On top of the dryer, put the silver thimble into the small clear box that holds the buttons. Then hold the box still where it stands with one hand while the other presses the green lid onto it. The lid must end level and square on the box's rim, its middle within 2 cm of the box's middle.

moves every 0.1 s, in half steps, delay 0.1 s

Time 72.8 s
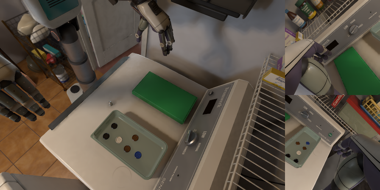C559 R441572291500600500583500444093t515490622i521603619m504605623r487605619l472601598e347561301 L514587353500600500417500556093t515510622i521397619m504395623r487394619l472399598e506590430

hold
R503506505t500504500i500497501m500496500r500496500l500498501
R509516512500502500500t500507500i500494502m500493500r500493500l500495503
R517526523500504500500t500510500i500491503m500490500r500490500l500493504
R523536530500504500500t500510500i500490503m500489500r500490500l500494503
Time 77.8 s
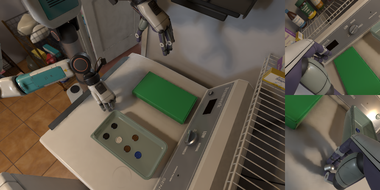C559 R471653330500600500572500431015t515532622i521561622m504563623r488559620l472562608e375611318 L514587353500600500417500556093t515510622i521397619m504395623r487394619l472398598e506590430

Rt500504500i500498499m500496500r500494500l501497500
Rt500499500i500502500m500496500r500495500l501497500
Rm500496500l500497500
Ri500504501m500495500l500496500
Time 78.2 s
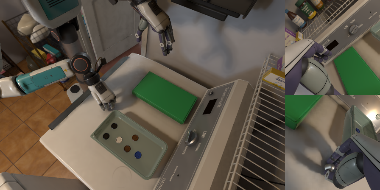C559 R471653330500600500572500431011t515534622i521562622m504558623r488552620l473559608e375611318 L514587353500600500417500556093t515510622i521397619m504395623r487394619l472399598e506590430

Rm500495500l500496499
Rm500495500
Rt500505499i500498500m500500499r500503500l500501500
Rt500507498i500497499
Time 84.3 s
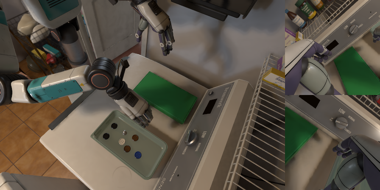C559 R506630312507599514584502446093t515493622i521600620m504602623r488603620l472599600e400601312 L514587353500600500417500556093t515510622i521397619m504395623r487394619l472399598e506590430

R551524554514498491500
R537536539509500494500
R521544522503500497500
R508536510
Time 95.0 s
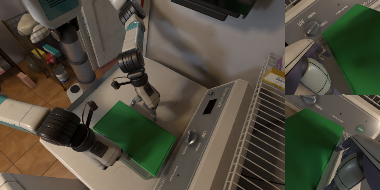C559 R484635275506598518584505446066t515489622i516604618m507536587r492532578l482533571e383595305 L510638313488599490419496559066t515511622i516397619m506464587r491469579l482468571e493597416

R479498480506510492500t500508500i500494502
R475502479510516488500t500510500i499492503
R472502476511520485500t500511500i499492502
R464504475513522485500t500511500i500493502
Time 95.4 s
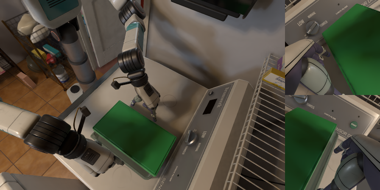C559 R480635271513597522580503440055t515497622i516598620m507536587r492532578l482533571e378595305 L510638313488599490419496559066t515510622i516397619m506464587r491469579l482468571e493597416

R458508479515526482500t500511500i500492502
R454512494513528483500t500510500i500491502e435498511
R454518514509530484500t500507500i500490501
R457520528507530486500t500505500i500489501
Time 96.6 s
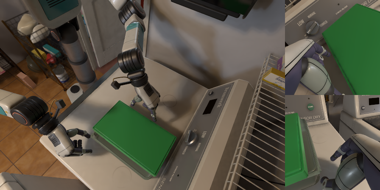C559 R457646283561578515524499403022t515519622i516574623m507536587r492532578l482533571e344612331 L510638313488599490419496559066t515510622i516397619m506464587r491469579l482468571e493597416

R521518528t500502500
R529512520
R525508513500500500500
R515502505
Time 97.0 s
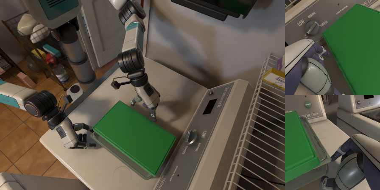C559 R460649288563577513519500402020t515520622i516574623m507536587r492532578l482533571e348617336 L510638313488599490419496559066t515510622i516397619m506464587r491469579l482468571e493597416

R505500503
hold
hold
Ri500498500 L498500500
Rt500503500i500495500 L494502493
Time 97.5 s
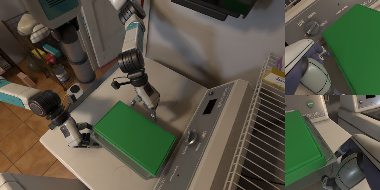C559 R462650289563577513519500402019t515521622i515574623m507536587r492532578l482533571e350618336 L510638313488599490419496559066t515510622i516397619m506464587r491469579l482468571e493597416

R500500500t500505500 L488504484502500498500
Ri500499500 L485506477505500495500e490482472
R502500502t500503499i500494499m500500499r500499498l501500499 L482508473505500495500e492472465
Ri500493499m500499496r500499496l501499497 L482508475505500497500e491474467
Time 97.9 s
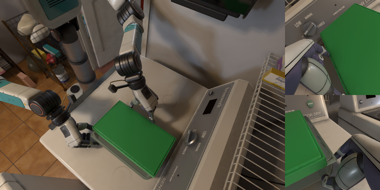C559 R462650289563577513519500402015t515523622i515571623m507536587r492532578l482533571e350618336 L508639310489599492419496559066t515510622i516397619m506464587r491469579l482468571e492595412

Rt500504499i500491499m500498496l501499496 L485508479503498497500e490480472
R502498502t501505499m500498496r500499496l501499496 L488506484503500497500t501499499e491484479
R502498502t501505499i501496499m500498496r500499496l501500497 L494502491e497486486
R502498502t501505499m500499496r500499496l501500498 L500490502e508488498
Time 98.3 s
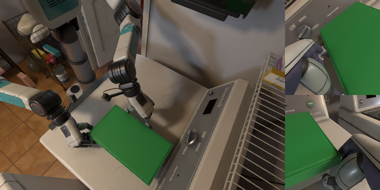C559 R463650289563577513519500402010t515525621i515566623m507535583r492531575l482531567e350618336 L504641305492600495419496558065t515510622i516397619m506464587r491469579l482468571e490590406

Rt500502500i500499500m500500498r500500498 L506480509t500501500e518486508
Rt500499500m500500501r500500501l500500501 L504468507e522474505
Rt500498500i500501500m500501502 L498462498e518466496
R500500500t500498500m500500502 L485468479e503456477
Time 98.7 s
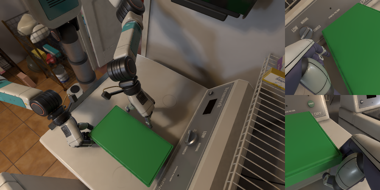C559 R463650289563577513519500402008t515527621i515565623m507534580r492530572l483531564e350618336 L505637306492600495419496558065t515510622i516397619m506464587r491469579l482468571e493586406

Rt500498500i500502500 L473480461e484452456
Rt500498500i500503500m500500502r500501501l500500501 L466490450e466458448
Rt500501501i500501500m500502505r499501504l500501505 L464498449e449476448
Ri500499500r499501504l500501505 L468506456e445490455
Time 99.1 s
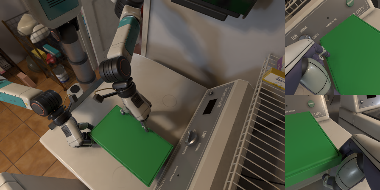C559 R463650289563577513519500402012t515524621i515567623m507534583r492530574l482531566e351618336 L499633297492600496419496558065t515510622i516397619m506464587r491469579l482468571e486576395

R502500502t500504499i500494499m500501501r500500501l500501502 L476512464
Rt500501500i499500500m500501501r500500501l500501502 L484518475
R502498502t500501500i500501500 L488518484
R502498502t500505500i500498500m500500499r500500498l501500499 L494516493
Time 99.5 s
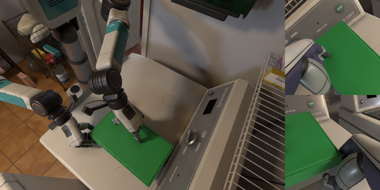C559 R464650289563577513519500402009t515526621i515565623m507536586r492531577l482532569e351619336 L494635290492600496419496558066t515511622i516397619m506464587r491469579l482468571e478576390

R504500501t501505499m500498496r500499496l501499497 L495518497t503499501
Ri501496499l501499496 Lt504498501
R504500499m500498496r500499496l501499496 Lt506498501
Rm500499496r500499496 Lt506497501
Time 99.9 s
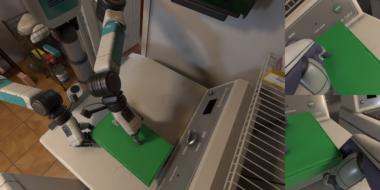C559 R464650289563577512519500402008t514527622i515566623m507535583r492530575l482532567e351619336 L494635289492600496419495558067t511512621i515396618m506464587r491469579l482468571e475575388

Lt507496501
R504500499r500500497
Lt508496502
Rt501503500i500497500 Li502502501
Rt500501500i500499500r500499500 L498514498498498498500t509495502
Rt500499500i500501500r500500501 L496510499
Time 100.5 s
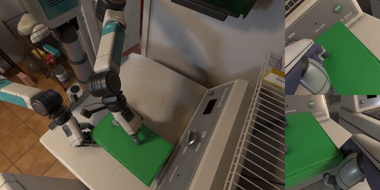C559 R464650289563577512519500402008t514527622i515566622m507534579r492530571l483531564e352619336 L494635289492600496419495559067t512512622i515396618m506464587r491469579l482468571e475575388

R498500498 L496502499t509494501
R491498498i500501500 L498494498
R478496495t500499500i500502500e478486493 L500480500t505494501
R466492493t501495500i500505500m500501503r500500501l500500502e465478491 L503464505t499499500
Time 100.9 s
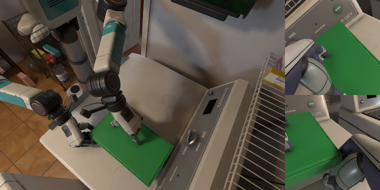C559 R463650289563577513519500402009t514526622i515567622m507534579r492530573l483531564e351618336 L494635289492600496419496558063t520508622i516397619m506464587r491469579l482468571e476575388

R458476495t501492500i500509500r500501503 L513452520t495503500i499499500
R459460493m500501503l500500504 L522452532t494504499e558478532
R472452496m500501503r499501503 L531464548e572474545
R485450497m499501503l500501502 L538478559e574484555
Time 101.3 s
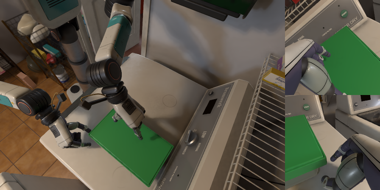C559 R455645287563577512519500402020t515520622i515574623m507535582r492530575l482531566e342612334 L496626293492600495418497558064t517509622i516397619m506464587r491469579l482468571e485572393

R492456500i499501500m499501503r500501502l500501502 L537486557
R494466499m500501503l500501502 L531490548
R496482499i500501500l500501502 L522492534
L515494523
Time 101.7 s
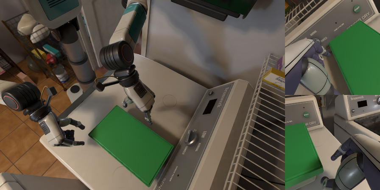C559 R452635287563577512519500402023t515518622i515576623m506536586r492531578l482532569e339608331 L504622305492600495418497558065t515510622i516397619m506464587r491469579l482468571e498570404

L509496512
L503498505
hold
hold
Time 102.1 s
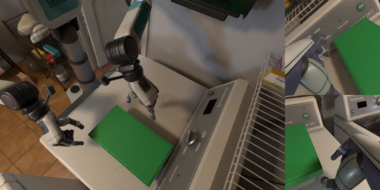C559 R452635287563577513519500402024t515518622i515577623m507536587r492532578l482532570e339608331 L506621308492600495419496558065t515510622i516397619m506464587r491469579l482468571e501570407

hold
hold
hold
hold
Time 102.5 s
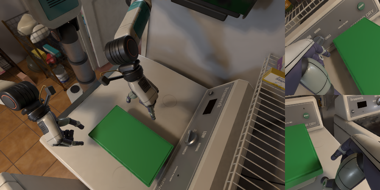C559 R452635287563577513519500402024t515518622i515577623m507536587r492532578l482532570e339608331 L506621308492600495418496558065t515510622i516397619m506464587r491469579l482468571e501570407

hold
hold
hold
hold
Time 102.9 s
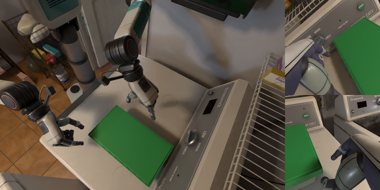C559 R452635287563577513519500402024t515518622i515577623m507536587r492532578l482532570e339608331 L506621308492600495419496558065t515510622i516397619m506464587r491469579l482468571e501570407

done
